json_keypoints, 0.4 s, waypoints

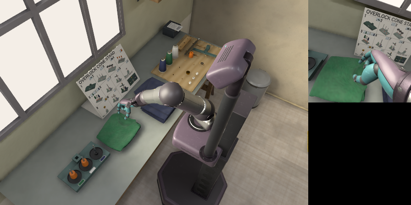R 477 162 144, 8 37 -92, 98 -19 0, 27, tips 15 18 124, 15 76 126, 6 44 74, -9 40 66, -21 39 59. Base. Camera -130 773 1363, 33 -51 -79, -84 -54 1
{"arm": {"points": [467.9, 117.0, 254.4, 454.2, 166.5, 143.4, 500.4, 157.4, 143.6], "thumb": [15.3, 17.6, 124.2], "index": [15.2, 75.9, 125.6], "middle": [6.1, 43.6, 74.3], "ring": [-9.5, 40.0, 66.4], "little": [-20.9, 38.7, 59.4]}, "base": [0.0, 0.0, 0.000]}

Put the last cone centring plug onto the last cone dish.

{"arm": {"points": [448.9, -46.8, 252.4, 446.2, 4.1, 141.3, 488.7, -15.0, 141.3], "thumb": [15.3, 16.9, 124.3], "index": [15.2, 76.2, 125.6], "middle": [6.1, 44.0, 73.8], "ring": [-9.5, 40.0, 66.5], "little": [-20.7, 38.8, 59.4]}, "base": [0.0, -0.1, 0.000]}
